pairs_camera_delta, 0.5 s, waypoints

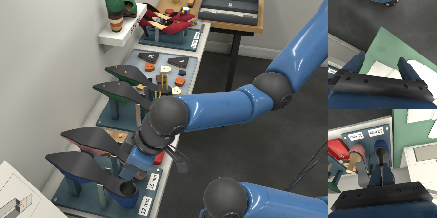R -85 148 759, -42 61 67, -23 64 -73, 10. L 104 325 706, -1 75 66, 15 66 -74, 94. Camera 761, 1 -75 -66

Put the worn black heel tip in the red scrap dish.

R: position x=+6 y=-56 z=-10 rotation rx=-0.1 ry=-0.3 rz=+0.4 grip=-9 | L: position x=+1 y=-1 z=+0 rotation rx=+0.0 ry=-0.1 rz=+0.1
